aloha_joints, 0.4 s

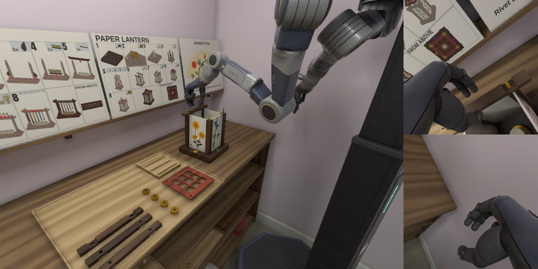R joints -97 76 139 132 -24 -33 -30, 303 -199 217, 0 0 -100, 83 -56 0, 34, tips 15 23 125, 24 71 126, 6 71 125, -10 40 67, -21 39 60. L joints -41 26 48 95 -28 -74 11, 542 218 233, 2 2 -100, -92 -39 -3, 29, tips 15 -25 125, 24 -69 125, 6 -69 126, -10 -40 64, -21 -39 59. Torso joints 726. Base. Camera -256 693 498, 76 -49 -41, -53 -85 3
[-0.714, 0.451, 0.833, 1.654, -0.494, -1.287, 0.193, 0.31, 0.015, -0.025, 0.125, 0.024, -0.069, 0.125, 0.006, -0.069, 0.126, -0.010, -0.040, 0.064, -0.021, -0.039, 0.059, -1.691, 1.321, 2.430, 2.296, -0.421, -0.574, -0.525, 0.35, 0.015, 0.023, 0.125, 0.024, 0.071, 0.126, 0.006, 0.071, 0.125, -0.010, 0.040, 0.067, -0.021, 0.039, 0.060, 0.726, 0.000, 0.000, 0.000]

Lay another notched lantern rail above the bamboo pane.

[-0.726, 0.204, 0.908, 1.926, -0.279, -1.381, 0.123, 0.31, 0.015, -0.024, 0.125, 0.024, -0.069, 0.125, 0.006, -0.069, 0.126, -0.010, -0.040, 0.066, -0.020, -0.039, 0.058, -1.690, 1.320, 2.430, 2.296, -0.421, -0.575, -0.525, 0.35, 0.015, 0.023, 0.125, 0.024, 0.071, 0.126, 0.006, 0.071, 0.125, -0.010, 0.041, 0.066, -0.021, 0.039, 0.060, 0.726, 0.000, 0.000, -0.001]
